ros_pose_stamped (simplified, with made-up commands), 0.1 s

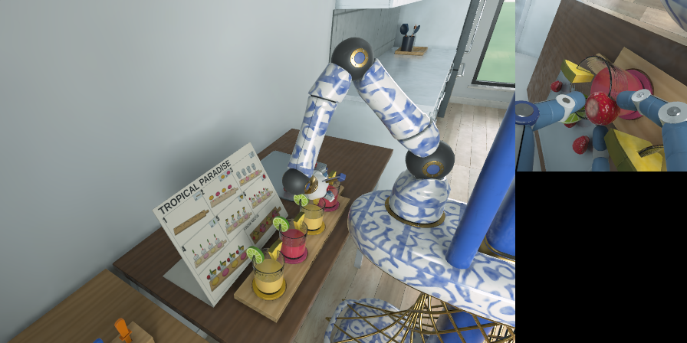R 337 15 124, 0 -83 -56, -1 56 -83, 38, tips 0 -27 146, 23 13 147, -24 13 146. Base. Camera 51 805 691, 49 -70 -52, -83 -56 -4
pose: {position: {x: 0.3370, y: 0.0153, z: 0.1240}, orientation: {x: 0.005, y: -0.884, z: 0.467, w: 0.003}}
gripper: {position: 0.0380}
thumb: {thumb_x: 0.0000, thumb_y: -0.0270, thumb_z: 0.1461}
index: {index_x: 0.0231, index_y: 0.0133, index_z: 0.1468}
middle: {middle_x: -0.0240, middle_y: 0.0134, middle_z: 0.1464}
base: {forward: 0.0000, left: 0.0000, turn_left: 0.000}

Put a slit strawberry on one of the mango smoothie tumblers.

gripper: {position: 0.0438}
thumb: {thumb_x: 0.0000, thumb_y: -0.0291, thumb_z: 0.1461}
index: {index_x: 0.0263, index_y: 0.0155, index_z: 0.1468}
middle: {middle_x: -0.0261, middle_y: 0.0147, middle_z: 0.1463}
base: {forward: 0.0001, left: 0.0001, turn_left: 0.000}
